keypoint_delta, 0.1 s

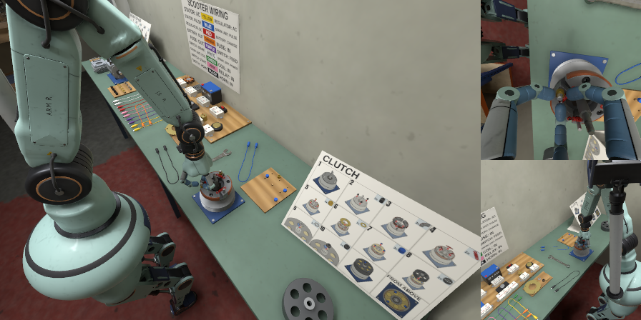R -143 622 470, 0 100 0, 96 0 27, 20, tips 0 -18 133, 16 9 132, -16 9 133. Base. Camera 736, -1 73 68, 100 2 0

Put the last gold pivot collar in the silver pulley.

R501481500497500499506500502t500500500i500500500m500500500 B500500500
